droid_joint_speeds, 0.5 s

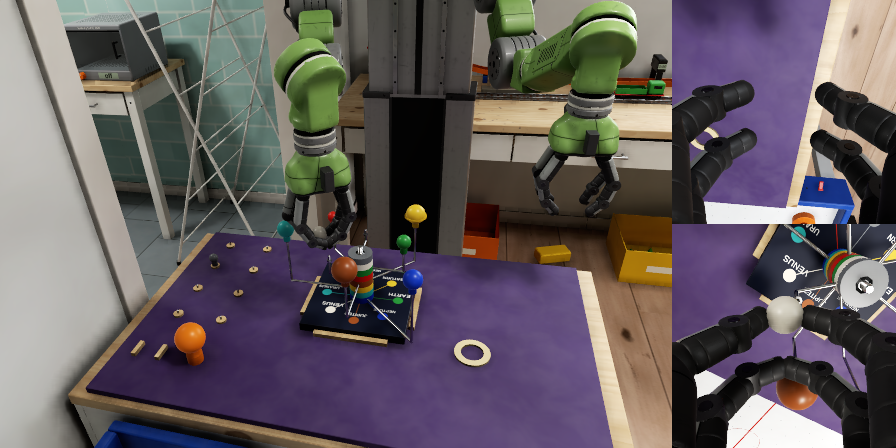R joints -16 16 26 68 124 142 14, 551 -67 967, 1 0 -100, -59 81 -1, 16, tips 18 -15 145, 18 17 146, -18 4 142, -18 -5 142. L joints 18 -24 56 84 111 158 9, 407 304 984, 0 0 -100, -11 99 0, 38, tips 19 27 146, 18 -27 146, -18 -27 146, -18 27 146. Torso joints 823. Base. Camera 1203 155 1408, -82 -25 -52, -26 96 -6

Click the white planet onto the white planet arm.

[-0.05, 0.01, 0.04, -0.02, -0.06, 0.07, -0.02, 0.99, 0.000, 0.000, 0.000, 0.000, 0.000, 0.000, 0.000, 0.000, 0.000, 0.000, 0.000, 0.000, 0.00, 0.00, 0.00, 0.00, 0.00, 0.00, 0.00, 0.70, 0.000, 0.000, 0.000, 0.000, 0.000, 0.000, 0.000, 0.000, 0.000, 0.000, 0.000, 0.000, 0.000, 0.000, 0.000, 0.000]
